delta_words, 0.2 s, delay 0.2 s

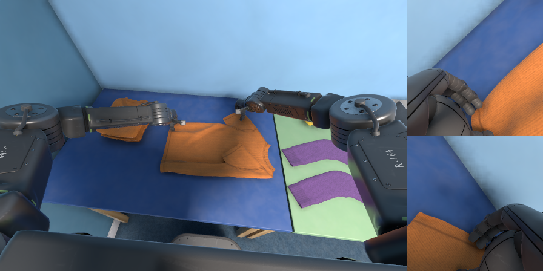R 167 584 533, 0 100 0, -24 0 97, 36, tips 13 15 105, 18 64 105, 3 64 105, -10 64 102, -23 66 92. L -133 584 469, 0 100 -1, -4 -1 -100, 29, tips 13 -18 104, 18 -60 105, 4 -60 105, -10 -61 102, -23 -62 92. Base. Head 5 54. Camera 1380, 0 81 58, 100 0 0

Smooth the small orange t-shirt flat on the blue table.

R down 5 away 1t500500500m500500500r500500500l500500500 L down 5t500500500i500500500m500500500r500500500 B500500500
